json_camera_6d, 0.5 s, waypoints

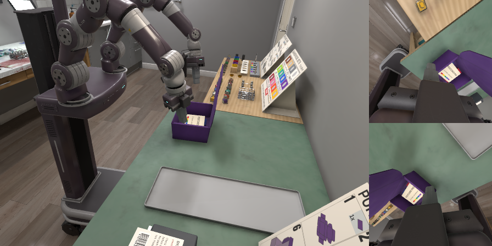R -6 -16 856, 16 74 66, -74 53 -41, 0. L 62 -214 1198, 7 96 28, 51 20 -84, 0. Base. Camera 574, 5 -86 -51
{"right": {"position": [-0.006, -0.016, 0.856], "rotation": [0.649, 0.424, -0.632, -0.744, 0.527, -0.411], "gripper": 0.000}, "left": {"position": [0.062, -0.214, 1.198], "rotation": [0.857, -0.202, 0.474, 0.510, 0.204, -0.835], "gripper": 0.000}, "base": [0.000, 0.000, 0.000]}

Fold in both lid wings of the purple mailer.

{"right": {"position": [0.056, -0.017, 0.835], "rotation": [0.171, 0.635, -0.753, -0.909, 0.396, 0.128], "gripper": 0.000}, "left": {"position": [0.123, -0.215, 1.178], "rotation": [0.462, -0.279, 0.842, 0.844, -0.153, -0.514], "gripper": 0.000}, "base": [0.000, 0.000, 0.000]}
